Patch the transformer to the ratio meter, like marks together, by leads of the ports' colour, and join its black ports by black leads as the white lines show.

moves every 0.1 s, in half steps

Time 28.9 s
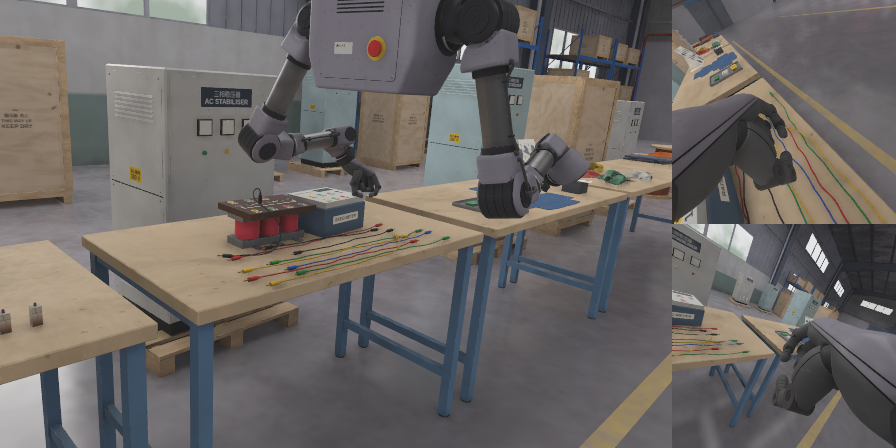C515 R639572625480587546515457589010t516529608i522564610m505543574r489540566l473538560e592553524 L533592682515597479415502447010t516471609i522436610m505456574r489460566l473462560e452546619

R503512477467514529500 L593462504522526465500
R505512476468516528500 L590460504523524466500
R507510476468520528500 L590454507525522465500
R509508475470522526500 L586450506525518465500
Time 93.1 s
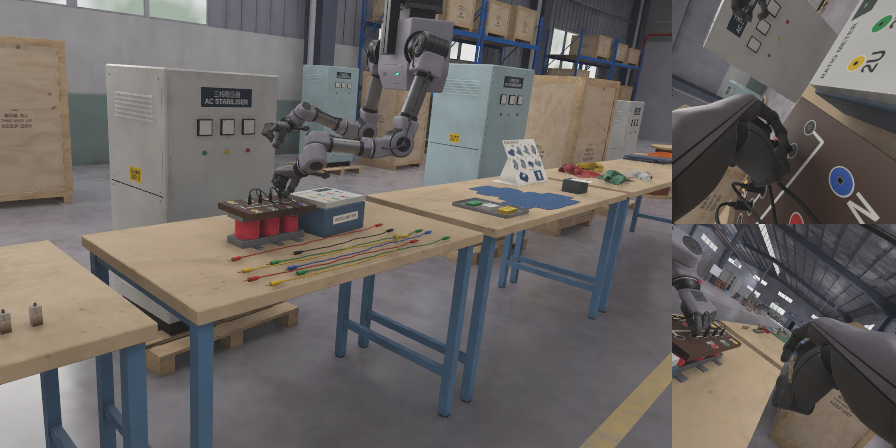C515 R437568798473580446458440432010t515529608i522564609m505544575r489541566l473538559e535553865 L457604715461592501552523418000t512461606i521454606m505454562r488457556l472459551e557551727

L508534506501500499500
L506528509t506483492i499511492
Lt506482493i499511492
Lt506482492
hold
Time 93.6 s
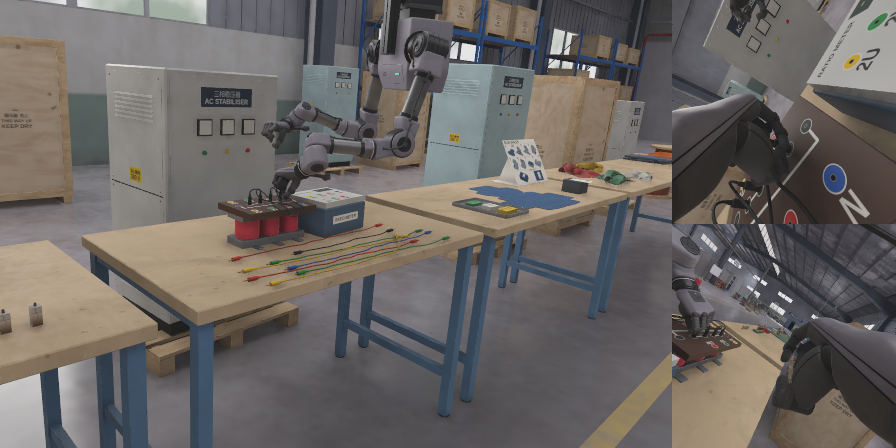C515 R437568798473580446458440432010t515529608i522564609m505544575r489541566l473538559e535553865 L458605715461592501552523418000t512460606i521456607m505453562r488457556l472459551e558551727

Li499510491
hold
L503524509
L501514504t506489495i500503495m500502503r500501502l500501502
L500502503t504501500i501490501m500505506r500502506l501502505
L499500501t504511503i502481503m500504508r500502506l500501506
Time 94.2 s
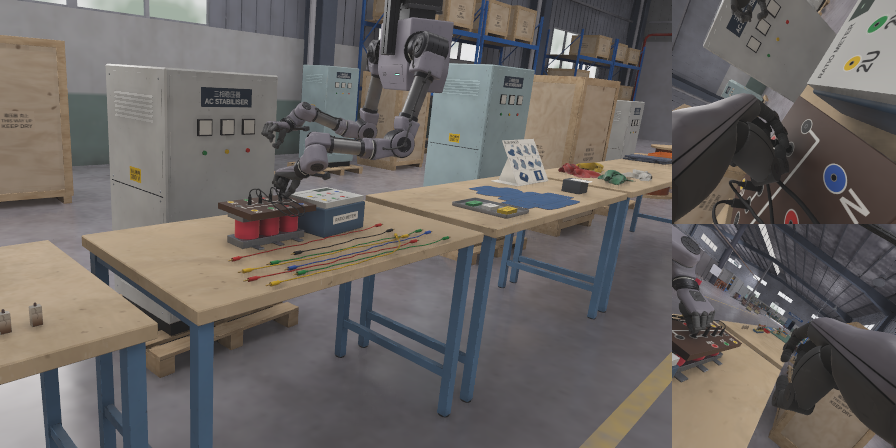C515 R437568798473580446458440432010t515529608i522564609m505544575r489541566l473538559e535553865 L458604715462592502552523418000t513460606i521450607m505457566r488459559l473461554e558551727

L500500503t503512503i501483503m500501509r500501506l501502506
L511486500t501509501m500500505r500501507l500501504
L523466500t500504500m500498508r500500507
L531442500m500498507
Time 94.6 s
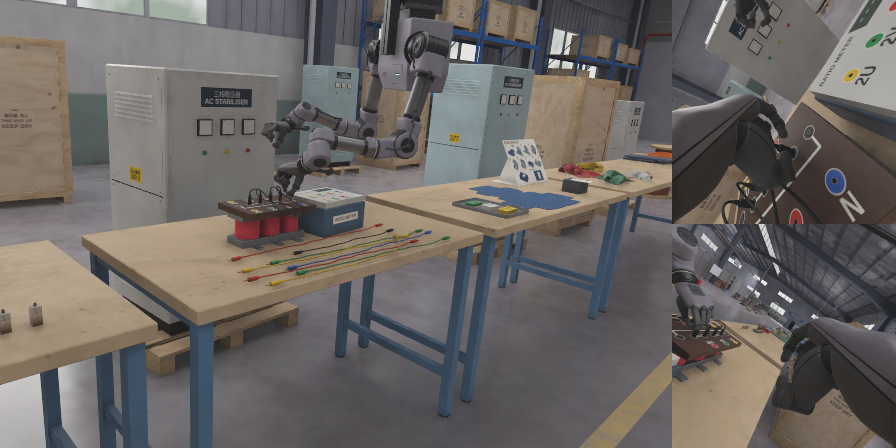C515 R437568798473580446458440432010t515529608i522564609m505544575r489541566l473538559e535553865 L461599715462593502552523418009t515471608i522436610m505457575r489460568l473462559e561552727

L541426502501498499500m500499502r500499500
L559426509507496493500r500500498
L576436518509494486500
L590460527512492480500m500500499
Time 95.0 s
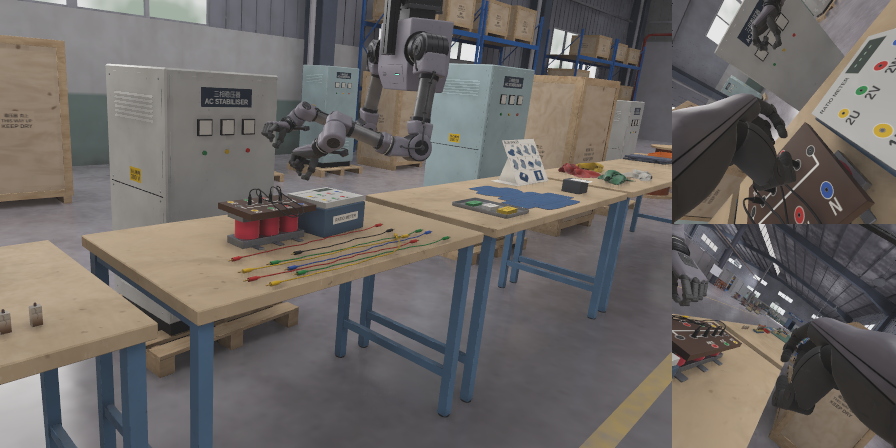C515 R437568798474580446458440432010t515529608i522564609m505544575r489541566l473538559e535553865 L473586717467594504556523420010t515471608i522436610m505456575r489460567l473462559e573554726

L598484533513490476500
L601506536515490475500
L600520537515488475500
L598528535515488475500
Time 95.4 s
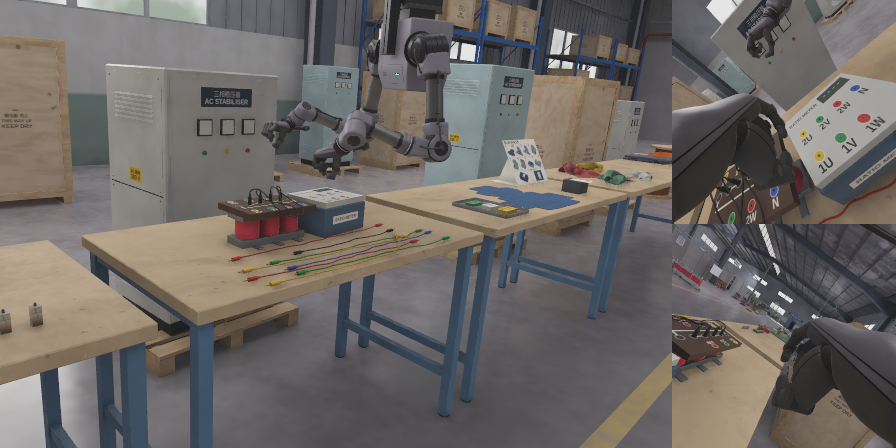C515 R437568798474580446458440432010t515529608i522564609m505544575r489541566l473538559e535553865 L498586725485598512568519429010t515471608i522436610m505456575r489460567l473462559e591554728

L598534535513488476500
L594538534513488476500
L593542535512488475500
L593544535512488475500
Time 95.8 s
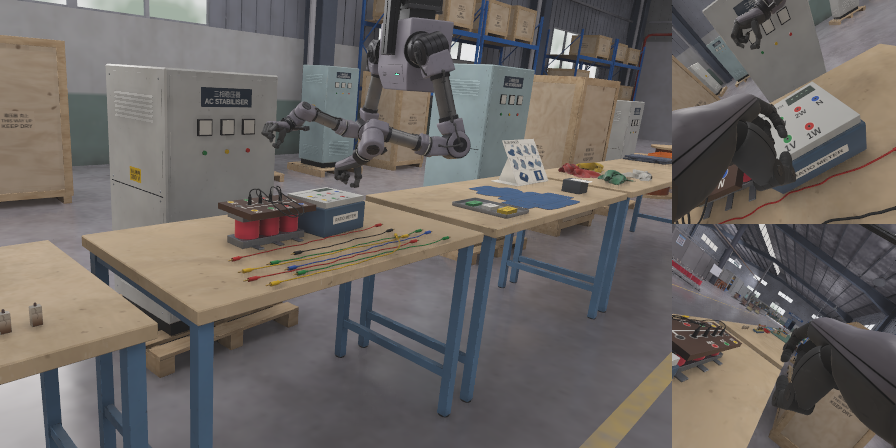C515 R437568798474580446458440432010t515529608i522564609m505544575r489541566l473538559e535553865 L519595733502598520577512437010t515471608i522436610m505456575r489460566l473462559e609550732

L593548535512488475500
L589552531510488476500
L586556531509488478500
L584560532509488478500
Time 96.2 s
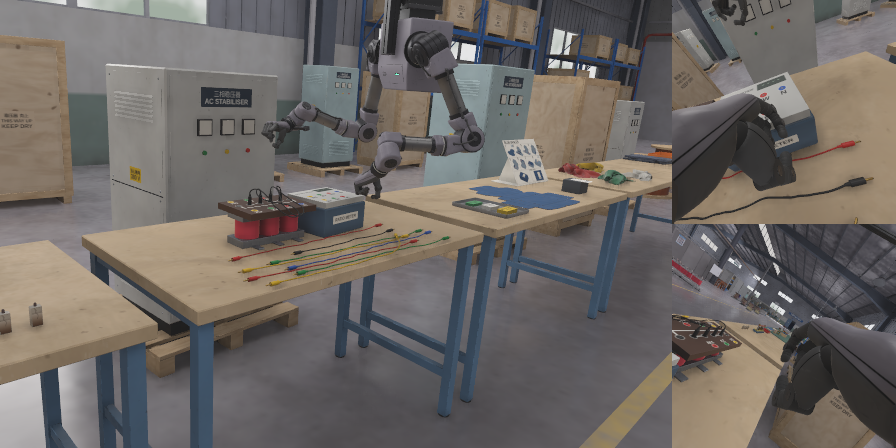C515 R437568798474580446458440432010t515529608i522564609m505544575r489541566l473538559e535553865 L537605740515595527583503444010t515471608i522436610m505456575r489460566l473462559e622544738

L582562532510490479500
L579570530509490480500
L572574525506490480500
L558574522504492485500
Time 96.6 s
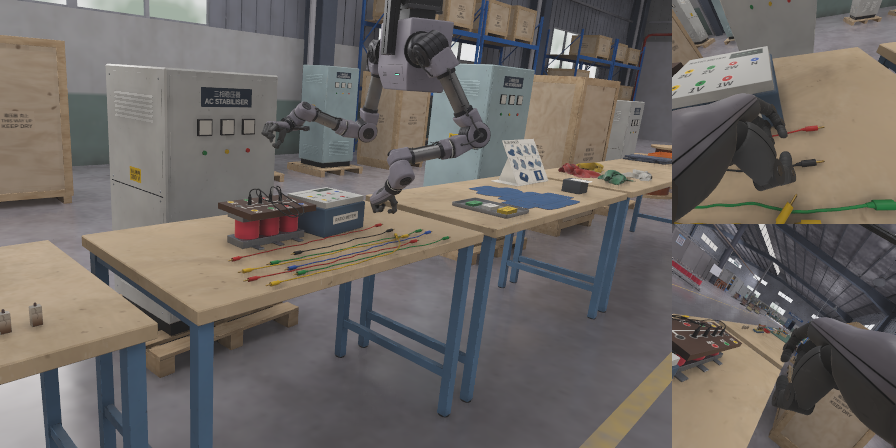C515 R437568798474580446458440432010t515529608i522564609m505544575r489541566l473538559e535553865 L554619746527590535587493451010t515471608i522436610m505456575r489460566l473462559e628541743

L541570516503496489500
L524558507502498493500
L511546503
L504524501
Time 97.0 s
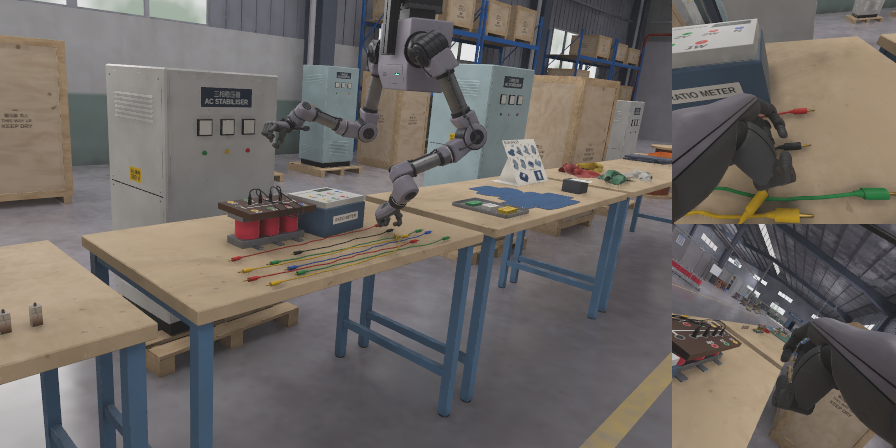C515 R437568798473580446458440432010t515529608i522564609m505544575r489541566l473538559e535553865 L561632749531587538587489453010t515471608i522436610m505456575r489460566l473462559e626542745

hold
hold
L499500499
hold
L496508507
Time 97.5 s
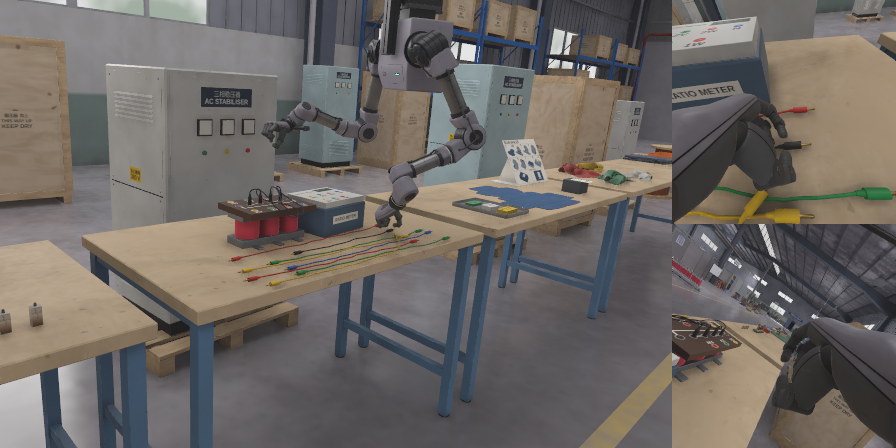C515 R437568798473580446458440432010t515529608i522564609m505544575r489541566l473538559e535553865 L561633749531587537587489453010t515471608i522436610m505456575r489460566l473462559e625543745

L490522518
L488532520501498499500
L493532513
L499522501
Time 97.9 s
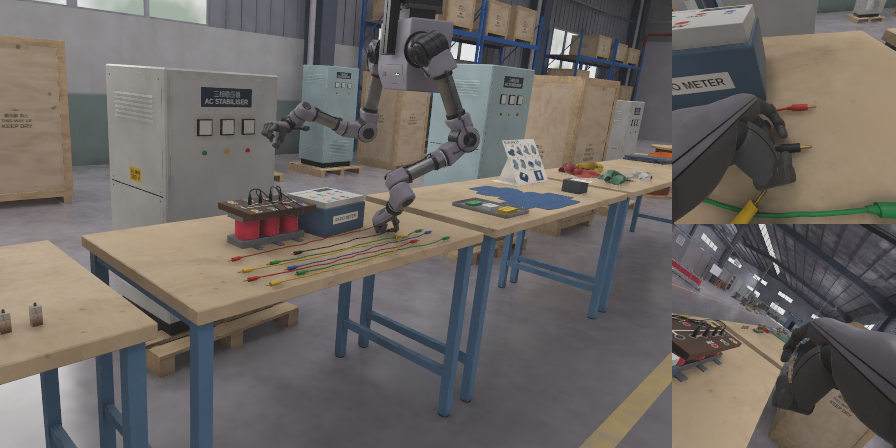C515 R437568798473580446458440432010t515529608i522564609m505544575r489541566l473538559e535553865 L559640752531587538588489453010t515471608i522436610m505456575r489460566l473462559e620545748

L500510500
hold
hold
Lt500497500i500503500
Lt500495500i499505500
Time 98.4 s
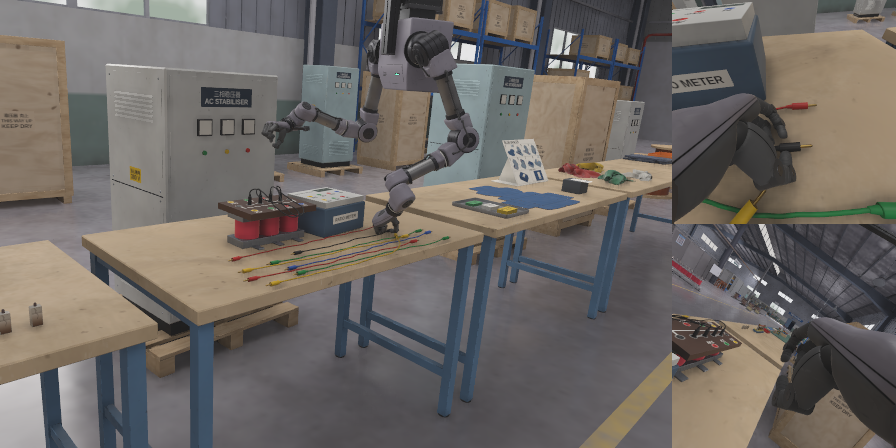C515 R437568798473580446458440432010t515529608i522564609m505544575r489541566l473538559e535553865 L559640752531587538588489453008t516470608i522438609m505456575r489460566l473462559e620545748

hold
Li500505500
Lt500498500i500505500
Lt500498500i500505500
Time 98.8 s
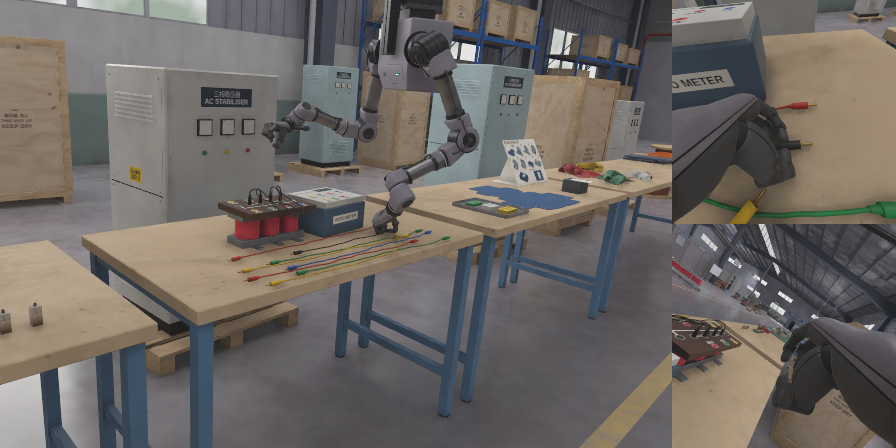C515 R437568798473580446458440432010t515529608i522564609m505544575r489541566l473538559e535553865 L559640752531587538588489453002t516467608i522443610m505456575r489460566l473462559e620545748

Lt500500499i500502499m500500499r500500499
Lt500494497i499505496m500500497r500500497l500500498
Lt501488494i499510493
Lt501489496i499509495m500500497r500500497l500500497
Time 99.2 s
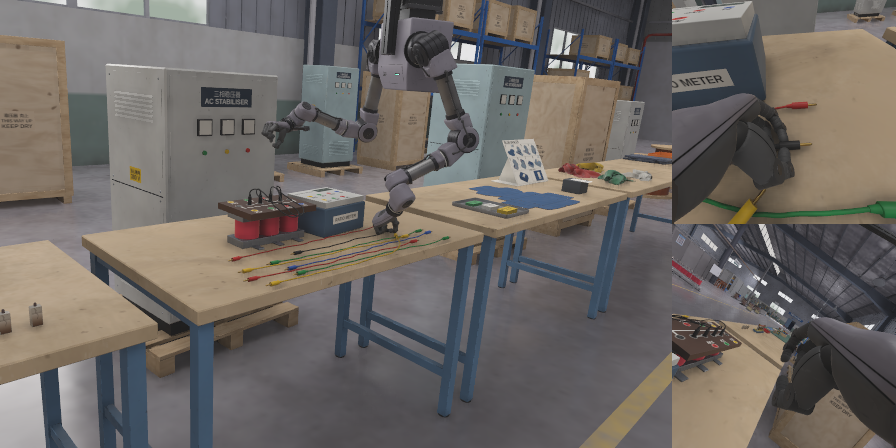C515 R437568798473580446458440432010t515529608i522564609m505544575r489541566l473538559e535553865 L559640752531587538588489453001t515466607i522445608m505456572r489460564l473462558e620545748

L500498500t501493498i500506497m500500497r500500497
L500492500t501492498i499507497m500500497r500500497l500500498
L500486500t501493497m500500497r500500497l500500498
L500480500t501495498i499505498m500500497r500500497l500500498
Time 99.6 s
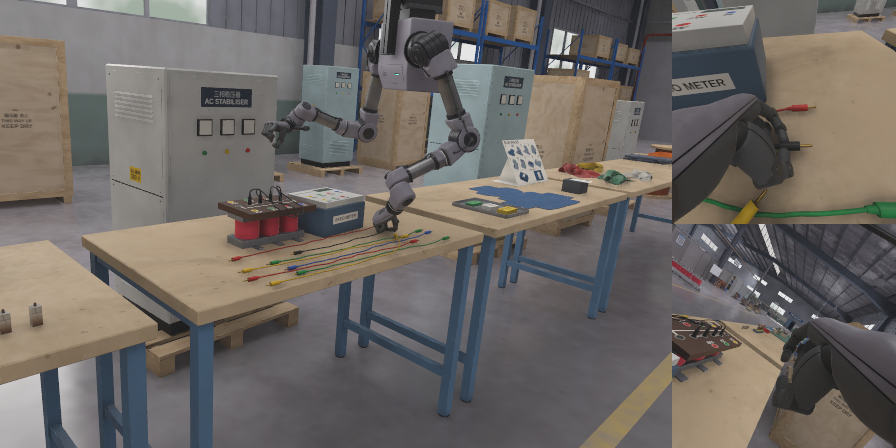C515 R437568798473580446458440432010t515529608i522564609m505544575r489541566l473538559e535553865 L559638752531587538588489453000t514466608i522445609m505456568r489460560l473462555e620545748

L500482500m500500497l500499498
L500490500m500500497r500499497l500499498
Lm500500497l500499498
L500500500
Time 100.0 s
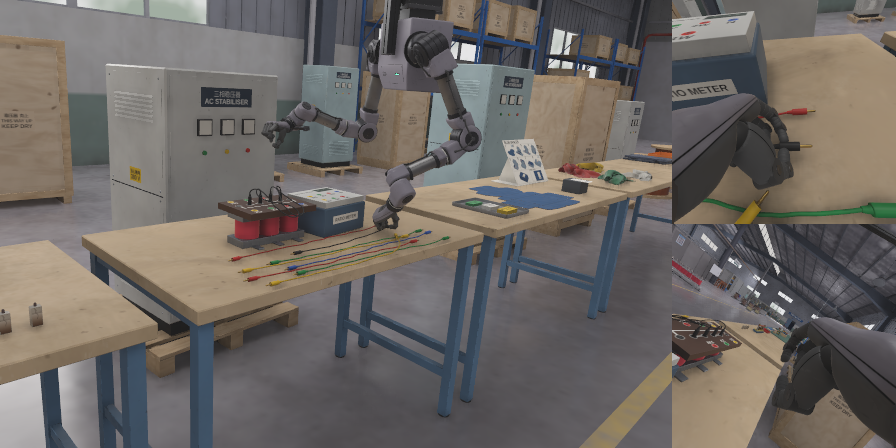C515 R437568798473580446458440432010t515529608i522564609m505544575r489541566l473538559e535553865 L559636752531587538588489453001t514466608i522445609m505456564r488459557l473461552e622544748

Lm500499498r500499499l500499498
L497490497
L492474491
L483456483
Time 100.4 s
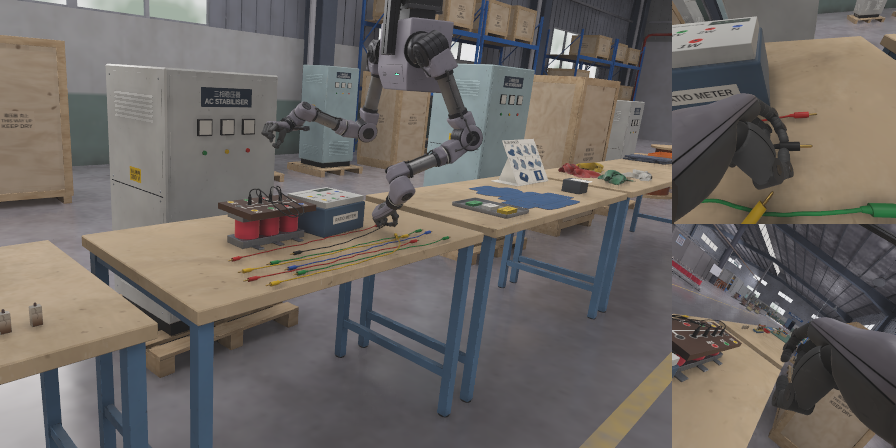C515 R437568798473580446458440432010t515529608i522564609m505544575r489541566l473538559e535553865 L558632751531587538588489453001t514466608i522445609m505455563r488458556l472460551e623544748

L474444473
L465434461497502503500
L457428453496504507500t502494498i500506497r500499500l500499500
L448428447494504511500
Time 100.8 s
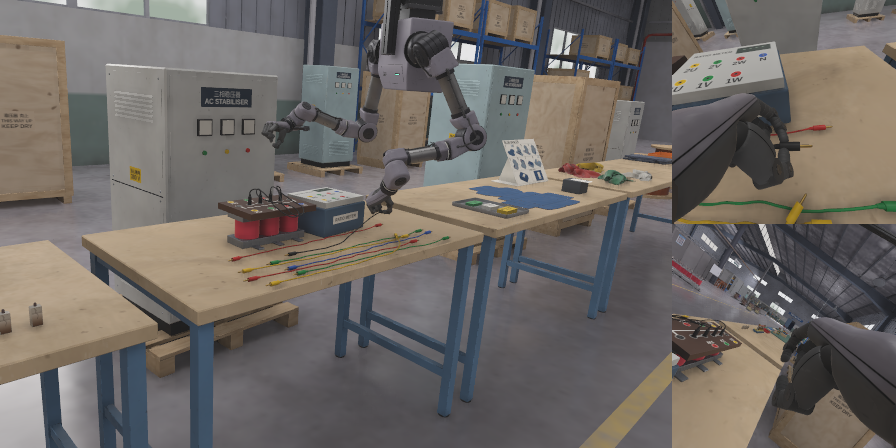C515 R437568798473580446458440432010t515529608i522564609m505544575r489541566l473538559e535553865 L550618742529589535587491452001t515466608i522445609m505455563r488457556l472460551e625543741

L444434443491506517500t502492497i499507496
L440438441491508520500t502490495i499508495
L439440440490508521500t502492496i500507496
L437444438488508522500t502495497i500505497m500500499r500500499
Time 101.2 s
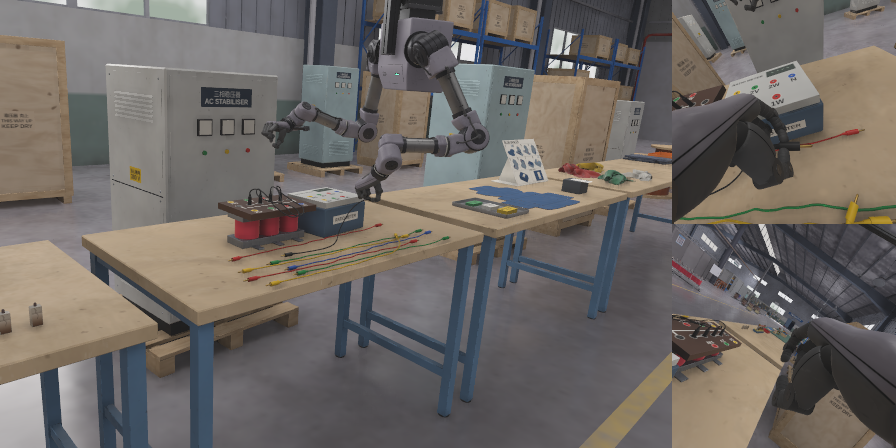C515 R437568798473580446458440432010t515529608i522564609m505544575r489541566l473538559e535553865 L536604729517595527585500447001t514466608i522445609m505455563r488457556l472459551e623542726

L437448438487508524500t502495498
L433450437485508525500
L432454438484510527500
L433458440485510528500t502493497
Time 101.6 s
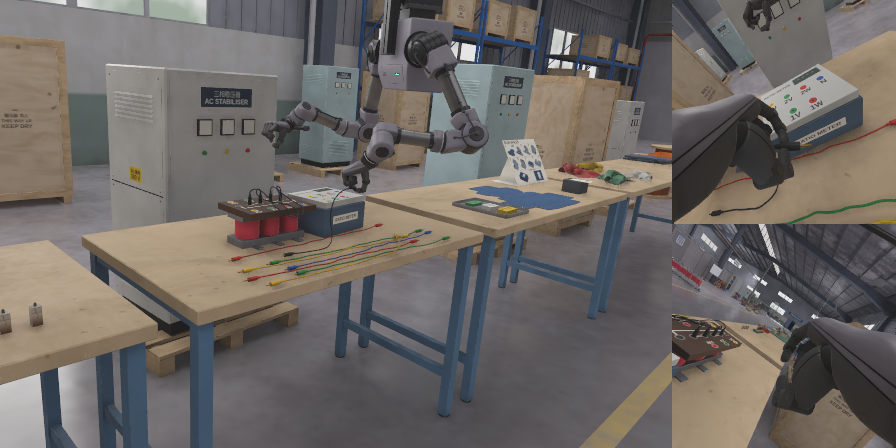C515 R437568798473580446458440432010t515529608i522564609m505544575r489541566l473538559e535553865 L521594715500599515580509441001t515466608i522446609m505455562r488457555l472459551e618540711

L429460441484512529500t502492496i500507496
L425462442481512532500t502490496i499508496
L424468451481512535500t502492497i500507497
L427472456481514535500t502491496i499508496
